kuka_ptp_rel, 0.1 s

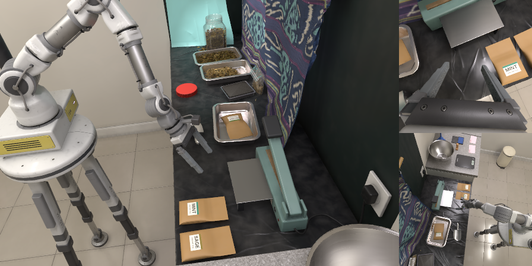R joints -10 53 -31 113 -52 -21 -100, 555 -153 94, 48 -16 -86, -45 -89 -9, 80. Torso joints 333. Camera 545 -879 798, 1 78 -63, 99 -9 -10

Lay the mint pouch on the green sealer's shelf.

PTP_REL {A1 2.65, A2 0.40, A3 -0.97, A4 -0.50, A5 -4.77, A6 -2.34, A7 -1.89}
